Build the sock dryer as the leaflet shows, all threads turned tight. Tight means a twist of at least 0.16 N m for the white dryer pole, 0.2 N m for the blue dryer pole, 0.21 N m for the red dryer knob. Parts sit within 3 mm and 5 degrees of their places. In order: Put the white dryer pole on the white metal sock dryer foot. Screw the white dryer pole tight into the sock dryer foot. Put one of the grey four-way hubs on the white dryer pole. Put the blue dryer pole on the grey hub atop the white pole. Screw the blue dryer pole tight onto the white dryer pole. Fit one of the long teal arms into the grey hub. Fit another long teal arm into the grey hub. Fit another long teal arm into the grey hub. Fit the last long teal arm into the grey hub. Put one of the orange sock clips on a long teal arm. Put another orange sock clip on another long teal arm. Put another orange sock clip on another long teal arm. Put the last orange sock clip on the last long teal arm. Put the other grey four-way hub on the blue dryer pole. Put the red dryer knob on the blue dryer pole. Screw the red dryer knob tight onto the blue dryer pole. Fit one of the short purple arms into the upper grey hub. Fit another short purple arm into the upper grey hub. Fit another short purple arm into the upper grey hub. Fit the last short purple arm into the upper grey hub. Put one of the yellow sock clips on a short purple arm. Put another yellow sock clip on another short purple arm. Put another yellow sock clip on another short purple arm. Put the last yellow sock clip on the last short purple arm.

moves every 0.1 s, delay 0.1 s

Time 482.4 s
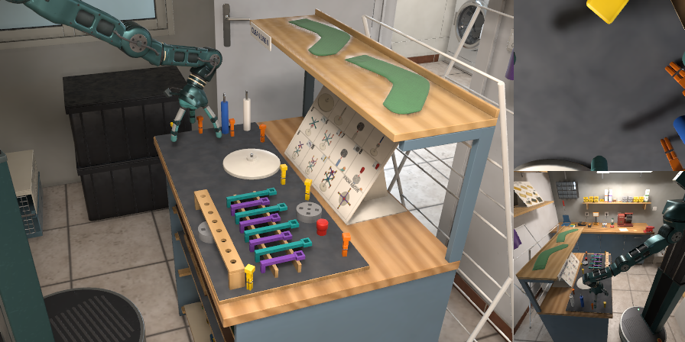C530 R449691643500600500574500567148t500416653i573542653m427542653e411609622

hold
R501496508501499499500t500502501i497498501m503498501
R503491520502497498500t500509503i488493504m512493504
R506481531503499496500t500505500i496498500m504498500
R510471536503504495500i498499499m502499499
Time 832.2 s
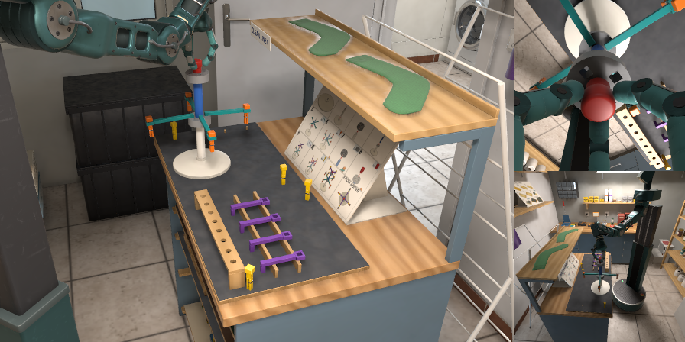C530 R458620607501600500579499438029t500476652i520511652m481511652e444584539

R500500500500476501500t500501499i498499499
R500500501500495501500t500505498i493496497m506497497
R500500500500516500500t500507497i491495495m508495496
R500500500500532500500t500505498i493496497m506497497
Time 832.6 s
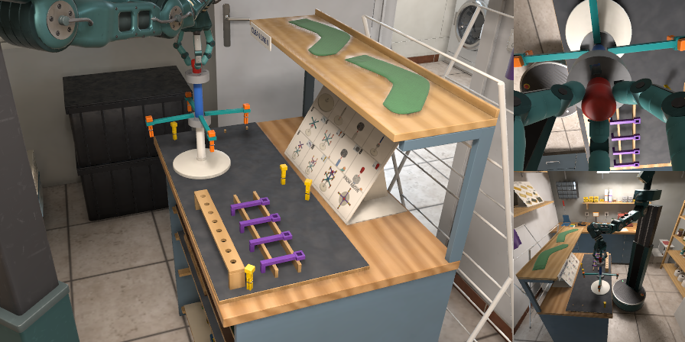C530 R458620607500600500595500470026t500477652i519511652m482510652e446572542

R499500500500542500500
R499500500500546500500t500504499
R499500500500548500500
R500500500500549500500t500505498i493496497m507496497
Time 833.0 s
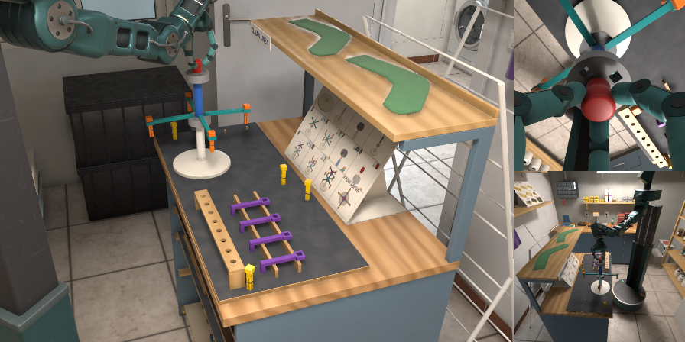C530 R458620607501600500559499419025t500478652i518510652m483510651e442591537

R500500500501549500500t500506497i491495496
R500500500501548500500i492495496
R500500500500535500500t500503499i496498498m503498498
Rt500500501i501500500m499500500
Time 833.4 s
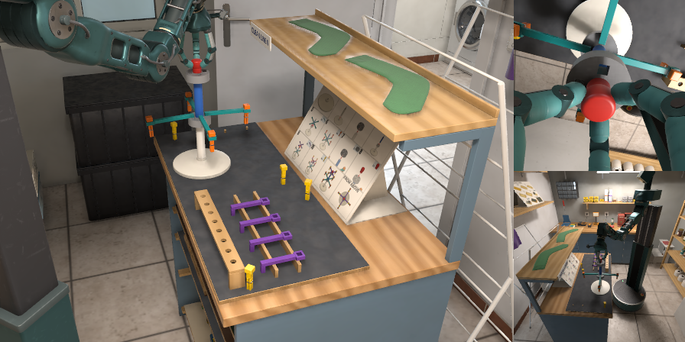C530 R458620607500600500500500400025t500478651i517510651m483510651e437597536

R501500500500490500500t500499500i501501500
R501500499500468500500t500499500m499500500
R501500499499455499500
R500500500500451499500
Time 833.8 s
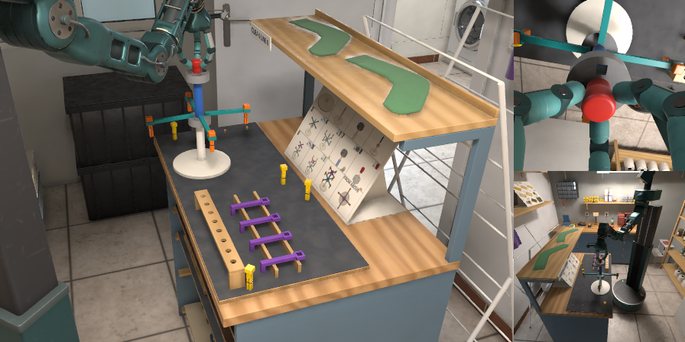C530 R458620607501600500516500401028t500476652i519511652m481511652e439594536

R500500500500451500500
R500500500500452501500
R500499500500453500500
R500499500500456500500
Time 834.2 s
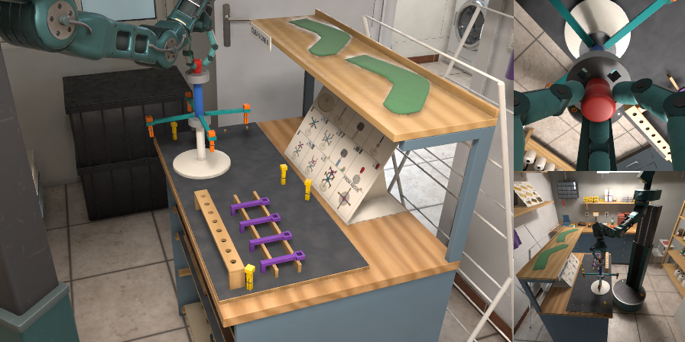C530 R458620607501600500571499430028t500476652i519511652m481511651e444587539

R500499500500465500500t500499501i501501501m499500501
R499500500500481500500t500502499i497498499m503499499
R499500500500501500500t500506498i492496497m507496497
R500500500500522500500t500505499i494497498m505497498
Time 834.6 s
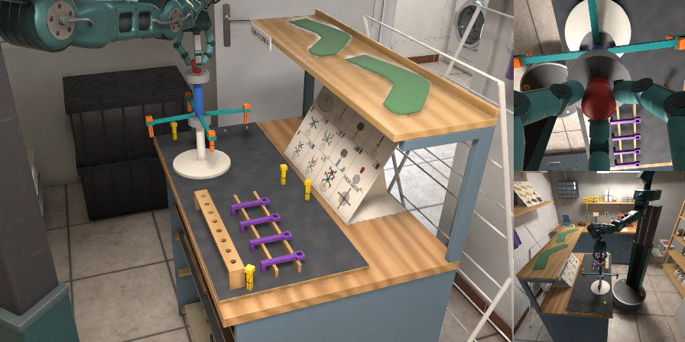C530 R458620607501600501596499471027t500477652i519511652m482510651e446574542

R500500500500536500500t500503499m503498499
R500500500500543500500t500503499i495497498m504498499
R500500500500547500500t500504498i494496497m505497498
R500500500501549501500
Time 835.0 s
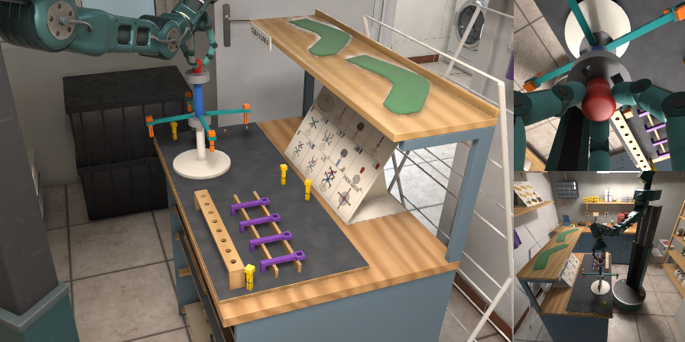C530 R458620607501600500568499427025t500478652i518511652m483510651e443589538

R500500500501549501500t500505498i493496497m506497497
R500500500500548500500i492496497m507496497
R500500500500545500500t500506498i492495496m508495496
R500500500500529500500t500507498i491495496m509495496
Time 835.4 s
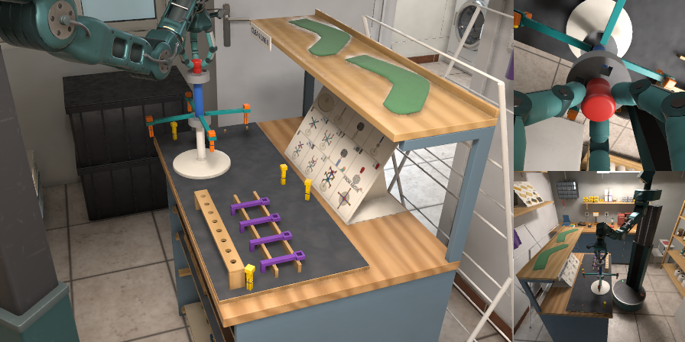C530 R458620607500600500504500400025t500478652i518510652m483510651e437597536

Rt500505498i493496497m507496497
Rt500504499i495497498m505497498
R501500500500500500500
hold
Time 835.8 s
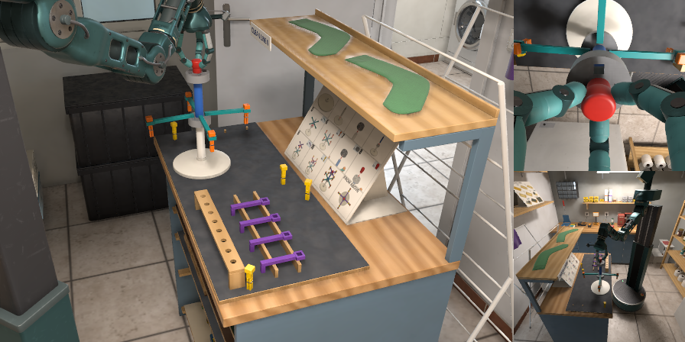C530 R458620607500600500487500401025t500478652i518510652m483510651e436597536

R500500500t500503499i496498498m504497498
Rt500501499i498499499m502499499
R500500500500498500500t500499500i501500500m499500500
R501500499500481500500t500499500m499501500
R501501499500463500500t500499500i501501500
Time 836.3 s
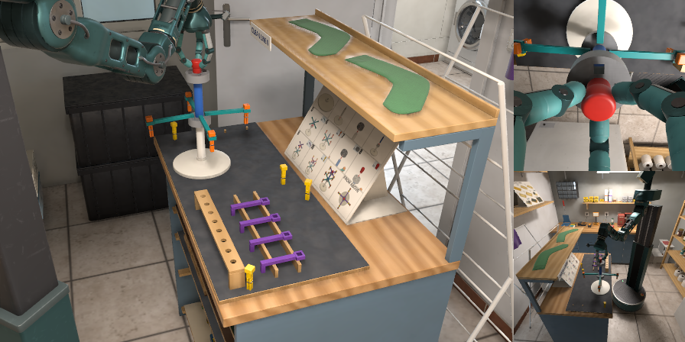C530 R458620607500600500488500401027t500477652i519511652m482510652e436597536

R501500500500454500500
R500500500500452500500
R500500500500451500500
R500500500500452500500
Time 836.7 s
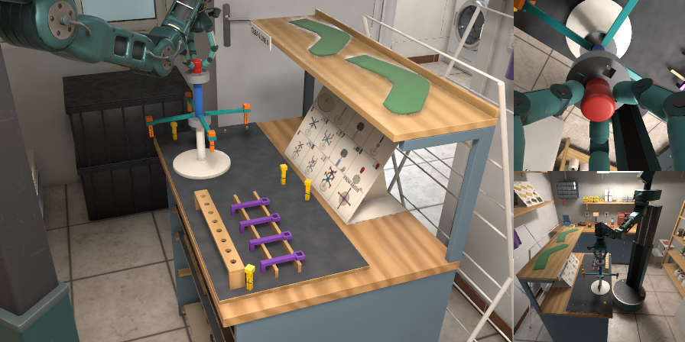C530 R458620607500600500554500416029t500476652i520511652m481511652e443589538

R500499500500456500500
R500499501500460501500
R500499501501469501500t500504501i497498501m501499501
R500499500501483500500
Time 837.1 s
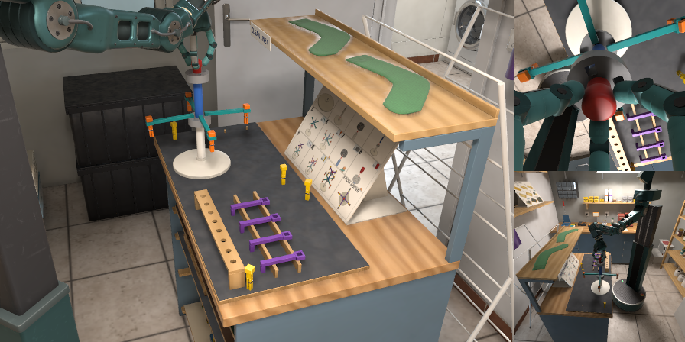C530 R458620607500600500593500464029t500476652i520511652m481511652e446573542

R500501499500501500500t500500499i499499500m501500500
R500501499499520500500t500502497i495497496m505497497
R500501500500533500500
R500501500500541500500t500504499i494497497m505497498
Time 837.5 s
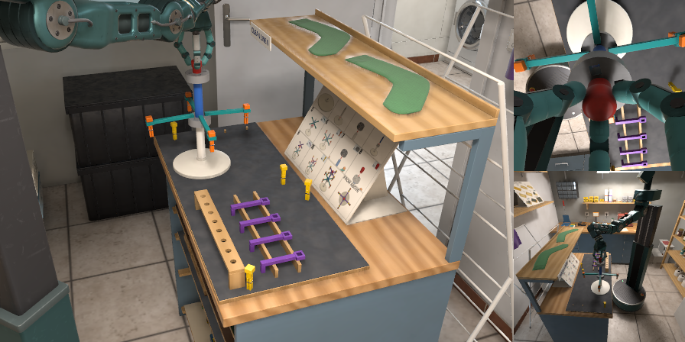C530 R458620607500600500592500460027t500477652i519511653m482510652e446576541

R500500500500546500500t500504499
R499500499500548500500m505497498
R499500500500549500500t500505498i494496497m506496497
R500500500500549500500t500506498i493496497m507496497
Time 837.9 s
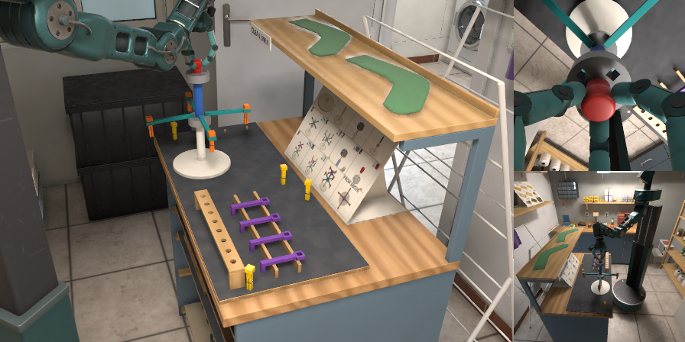C530 R458620607500600500542500409025t500478652i518510652m483510652e440594537

R500500500500547500500t500507497i492495496m508495496
R500500500500532500500i492495496
R500500500500514499500i492495496m508495496
Ri492495496m508495496
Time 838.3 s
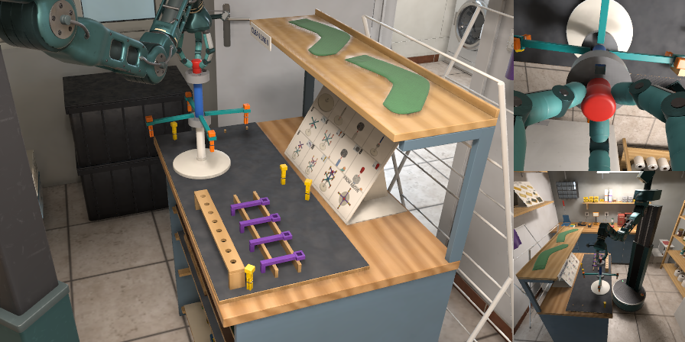C530 R458620607500600500487500401024t500478651i518510651m483510651e436597536

hold
hold
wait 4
R501500500t500504499i495497498m505497498
R501500500500498500500t500501500i499499500m501499500
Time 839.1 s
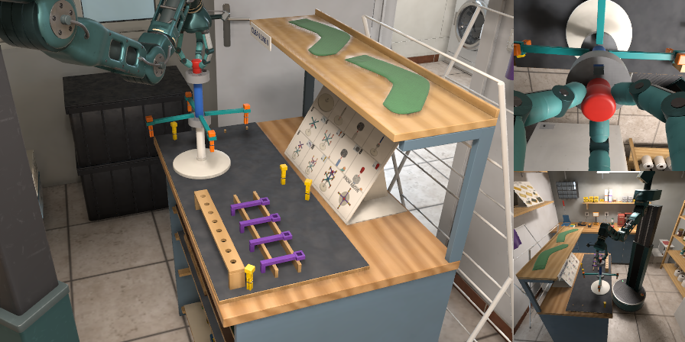C530 R458620607501600500487500401024t500478651i518510651m483510651e436597536

R501500500500481500500t500499500i501500500m499500500
R501501499499463500500
R501501500499453501500
R501500500500451501500
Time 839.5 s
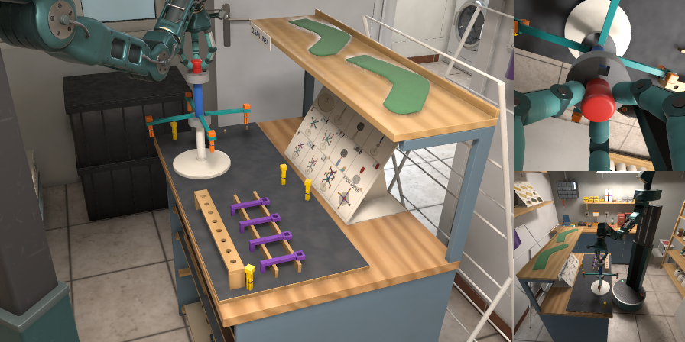C530 R458620607501600499531499405028t500476652i519511652m482511652e440594537

R501499500500452500500
R500499500500453500500
R499499500500457500500
R500500500500462500500
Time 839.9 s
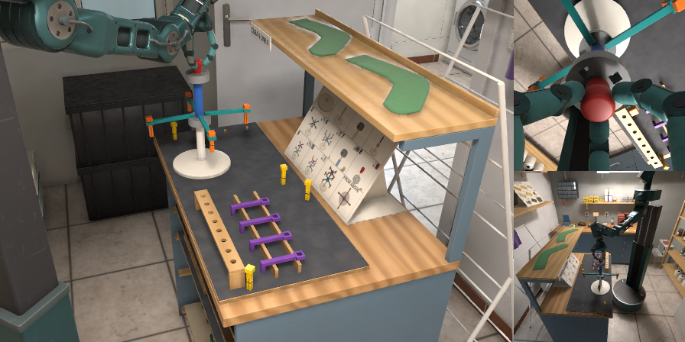C530 R458620607501600500584499445028t500476652i519511652m482511652e445582540

R500500500500469500500t500498501i502501501m502499501
R500500500500482501500m503498501
R500500500500493500500t500499500i501500500m501499500
R500500500t500505498i494496497m505497497
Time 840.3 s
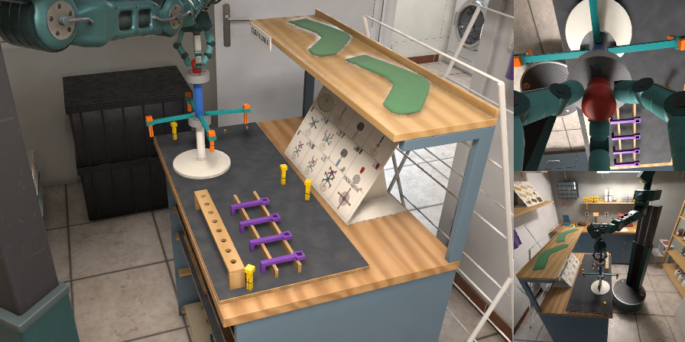C530 R458620607501600500596499472029t500475652i520512652m483510653e446571543

R500500501500504500500t500510496i487493494m510494494
R500500501500518500500t500512495i485491493m513492492
R500500500500530500500t500507498i491495496m509495495
R499500500501538500500
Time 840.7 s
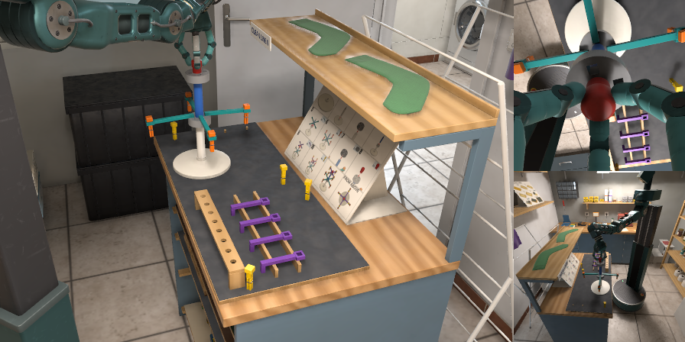C530 R458620607501600499587499451024t500478651i518510651m484509651e445579541

R500500500501544500500
R500500500500547500500
R500500500500548500500
R500500501500549500500t500507497
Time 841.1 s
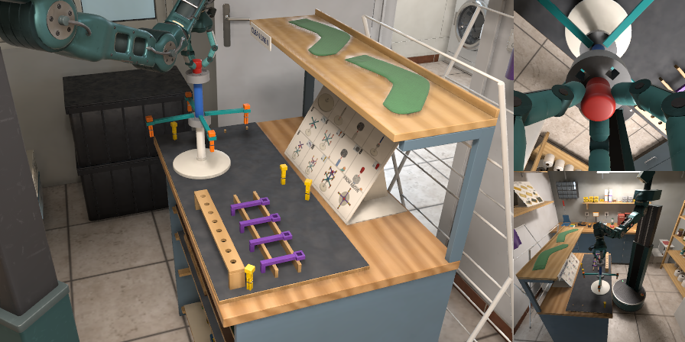C530 R458620607500600500547499412024t500477652i518510651m484509651e442590537

R500500500500549500500t500508497i490495496m510494495
R500500501501538500500t500510496i489494495m512493494
R500500501501520500500t500511495i488493494m513492493
hold
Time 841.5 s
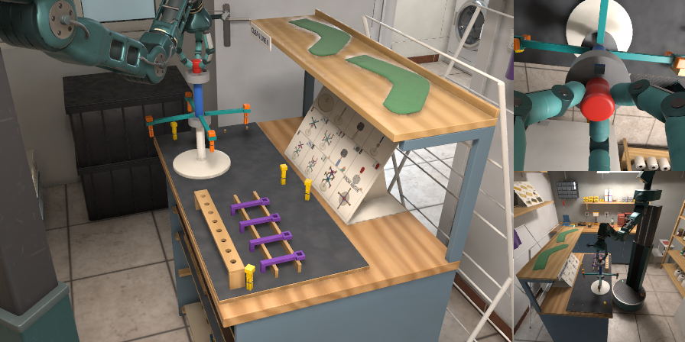C530 R458620607500600501487501401024t500478652i517510651m484509651e436597536

Ri488494494m513492493
Ri488494494
Rt500505498i494497498m507496497
Rt500499500i500500501m501500500
Ri501500500m499500500
Rt500499500
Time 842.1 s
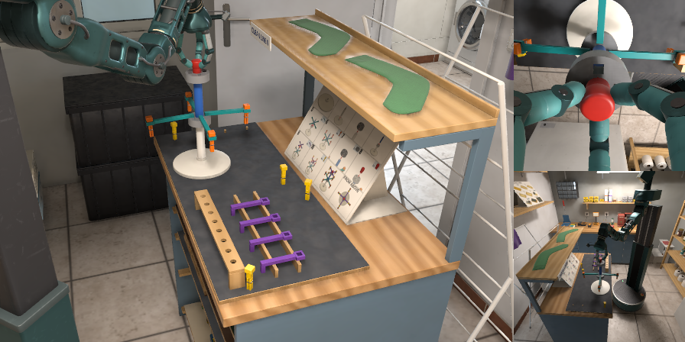C530 R458620607500600501487501401026t500476652i518510652m483510652e436597536

Ri500500499m500500499
hold
hold
R500500500499483500500
R500500500499467499500
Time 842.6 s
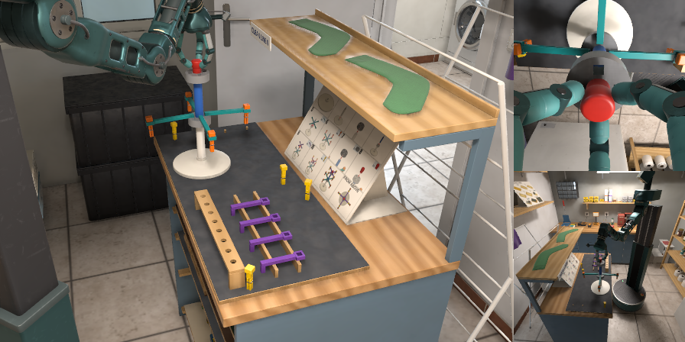C530 R458620607500600500489500401028t500476652i518511651m482511651e437597536

R501500500500460500500
R501500500501462500500t500502500i503501501m498501501
R501500500501475500500t500504500
R500500500500490500500t500501500
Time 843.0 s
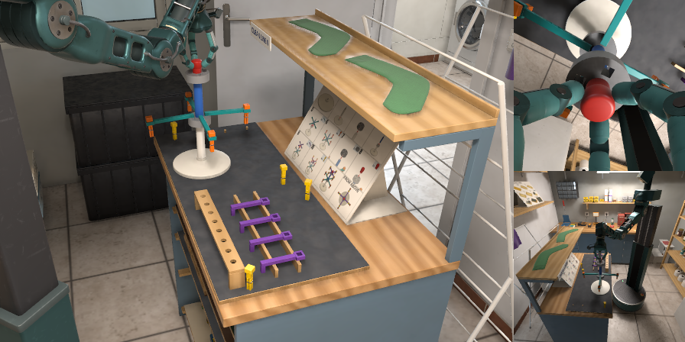C530 R458620607501600501542500409029t500476652i519511651m481511652e441593537

Rt500505498i492496497m508495497
Rt500509495i486492493m514492493
R500500499500500500500t500507497i489494496m511494495
R500499500500502500500t500509496i489494495m511493494
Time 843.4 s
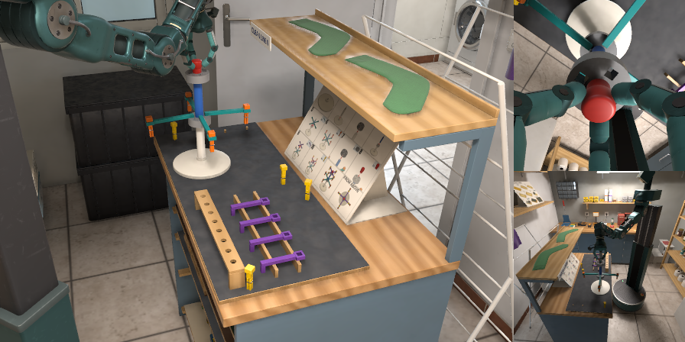C530 R458621607501600500546500411024t500478651i517510651m483510651e441592537

R500499500500517500500t500510496i487493494m514492493
R500499500500532500500t500512495i486492493m515491492
R499499499500540500500i486491492m516490491
R499499500501539500500t500515493i484490490m518489489
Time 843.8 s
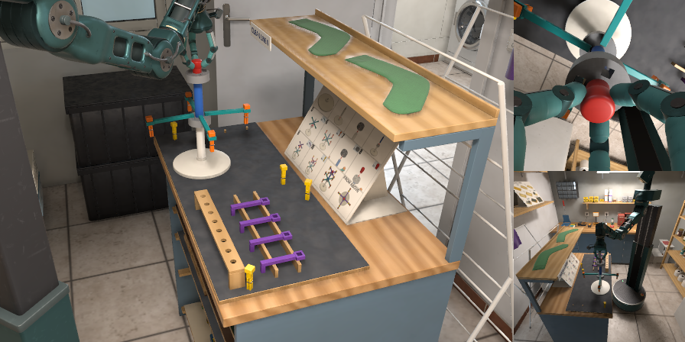C530 R458620607501600500524500403024t500478651i517510651m483510651e439595536

R500499501501526500500t500517492i481489489m519488488
Rt500518491i480488488m520488488
Ri479487487m520488487
Ri480487487m520487487
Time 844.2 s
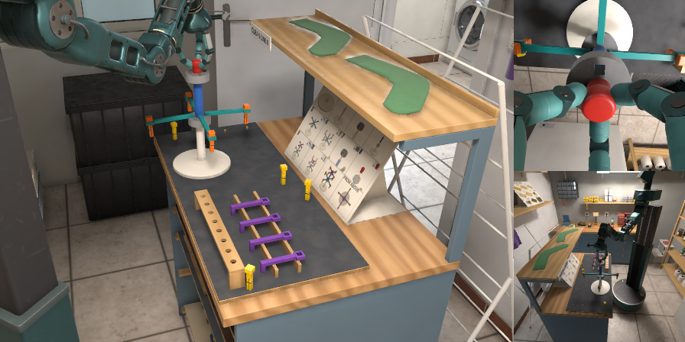C530 R458620607500600501488501401023t500479651i517510651m484509651e436597536

Rt500513494i484490491m516490491
Rt500504498i494497497m506497497
Rt500499500i501500500m499500500
Rt500499500
Rt500498500i501501500m499501500
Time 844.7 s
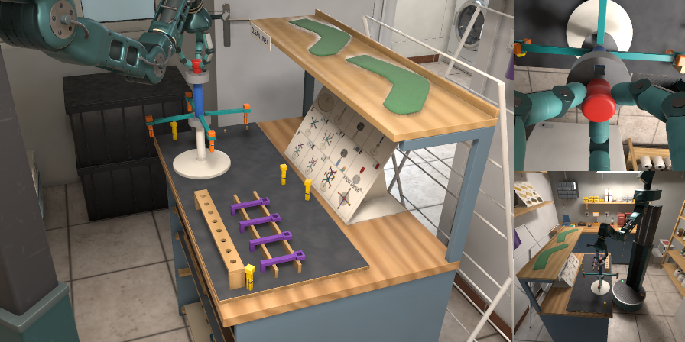C530 R458620607500600501488501401026t500478651i518510651m482511651e436597536

Rt500498500i502501500m499501500
Rt500497500i503502500m498501500
Rt500499500i502501500
Ri502501500
Rt500499500i502501500m497502500
Rt500498501i503502501
Rm497502501
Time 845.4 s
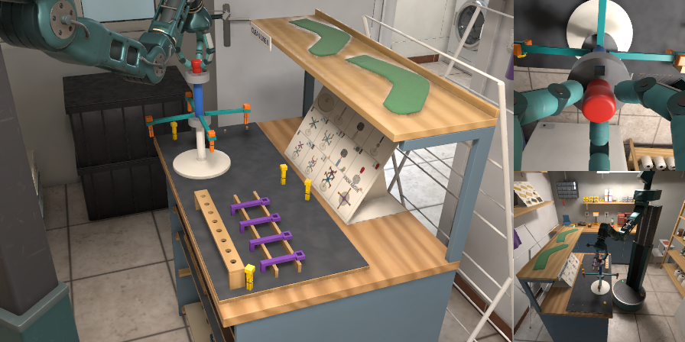C530 R458620607500600501487501401034t500474651i522513651m478513652e436597536

Rt500498501
hold
hold
R500500499500484500500t500501500m501500500
R500500499499467500500t500506498i493496498m508496497
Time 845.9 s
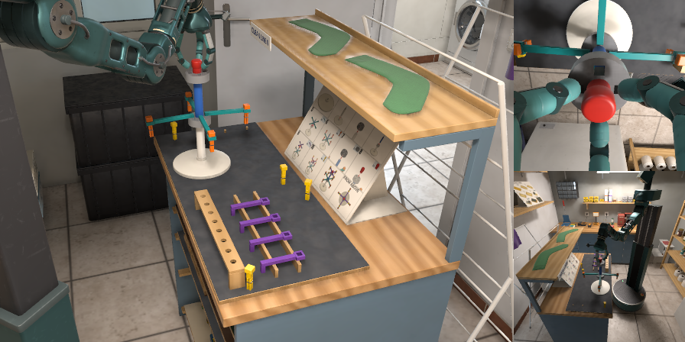C530 R458620607500600500489500401039t500472653i524514652m476514652e436597536

R501500500500460500500t500502500i499499500m502499500
R501500501500462500500t500503499i497498499m504498499
R501500500500475500500t500509497i490494496m510494496
Rt500517493i480489490m520488489
